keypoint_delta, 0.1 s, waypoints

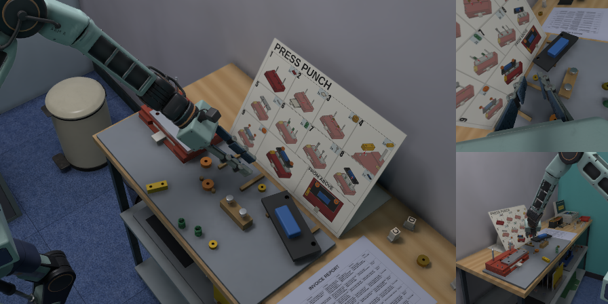R 39 1018 825, 72 67 -18, -24 0 -97, 30. Base. Camera 1117, 0 76 64, 100 0 0

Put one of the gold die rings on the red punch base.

R520528494505495492501495493 B500500500
